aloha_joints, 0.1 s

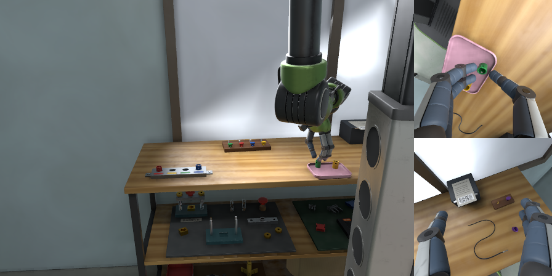R joints 2 -3 106 43 -64 70, 606 -175 203, 71 -6 -71, -9 -100 0, 126, tips 0 -75 146, 12 74 147, -12 74 147. L joints -22 -2 90 -29 -71 -119, 462 107 48, -10 -6 -99, 83 55 -11, 22, tips 0 20 145, 12 -19 147, -12 -19 147. Torso joints 736. Base. Camera -615 285 494, 92 18 -34, 18 -98 -3
[-0.384, -0.026, 1.580, -0.502, -1.237, -2.081, 0.18, 0.000, 0.020, 0.145, 0.012, -0.019, 0.147, -0.012, -0.019, 0.147, 0.030, -0.053, 1.848, 0.752, -1.109, 1.229, 1.00, 0.000, -0.075, 0.146, 0.012, 0.074, 0.147, -0.012, 0.074, 0.147, 0.736, 0.000, 0.000, 0.000]

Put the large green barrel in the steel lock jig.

[-0.386, -0.022, 1.535, -0.510, -1.202, -2.058, 0.18, 0.000, 0.020, 0.145, 0.012, -0.019, 0.147, -0.012, -0.019, 0.147, 0.030, -0.053, 1.848, 0.752, -1.109, 1.229, 1.00, 0.000, -0.075, 0.146, 0.012, 0.074, 0.147, -0.012, 0.074, 0.147, 0.736, 0.000, 0.000, 0.000]
